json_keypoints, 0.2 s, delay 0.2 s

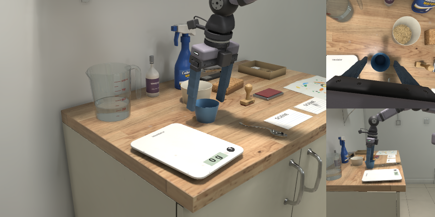R 411 513 926, 13 12 -98, 67 -74 -1, 100. Camera -505 544 1277, 92 9 -38, 9 -100 -2
{"arm": {"points": [395.5, 498.5, 1043.9, 370.7, 557.8, 926.2, 450.9, 468.9, 925.5]}}

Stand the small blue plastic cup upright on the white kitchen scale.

{"arm": {"points": [395.3, 498.3, 1032.3, 370.7, 557.7, 914.6, 450.9, 468.8, 913.9]}}
